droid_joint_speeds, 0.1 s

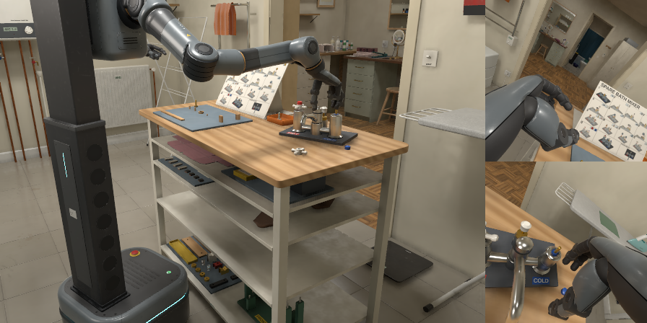R joints -13 56 19 92 47 -60 17, 454 -656 995, -2 0 -100, 89 -46 -2, 67, tips 16 5 124, 27 88 125, 6 88 125, -13 40 67. L joints 1 72 -3 96 131 -36 11, 587 358 1109, 19 -91 -38, -98 -21 0, 19, tips 17 -22 124, 26 -71 125, 6 -44 75, -13 -40 67. Torso joints 780. Base. Camera -808 -1313 1288, 73 60 -34, 63 -78 -1

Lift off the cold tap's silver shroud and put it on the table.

[0.85, 0.22, -0.45, -0.71, 0.37, -0.01, -0.51, 0.31, 0.000, 0.000, 0.000, 0.000, 0.000, 0.000, 0.000, 0.000, 0.000, 0.000, 0.000, 0.000, 0.00, 0.00, 0.00, 0.00, 0.00, 0.00, 0.00, 0.80, 0.000, 0.000, 0.000, 0.000, 0.000, 0.000, 0.000, 0.000, 0.000, 0.000, 0.000, 0.000, 0.000, 0.000, 0.000, 0.00]
